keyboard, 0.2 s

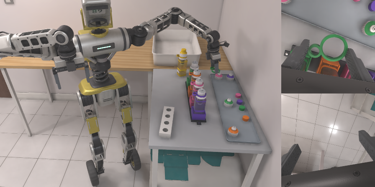R -292 538 843, 0 100 0, 92 0 40, 110. L 441 726 1275, 21 98 1, 5 0 -100, 69. Base. Camera 903, -1 58 81, 100 2 0

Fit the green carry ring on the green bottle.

L> a30 r26 w18 q16 x6
